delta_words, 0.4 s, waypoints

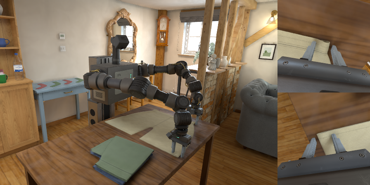R 235 595 881, -2 100 2, -75 -3 67, 46. L 437 595 1292, -2 100 2, 75 3 -66, 46. Base. Camera 612, 1 28 96, 100 -3 0

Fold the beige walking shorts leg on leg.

R left 1 down 7 away 1 L down 6 B500500500
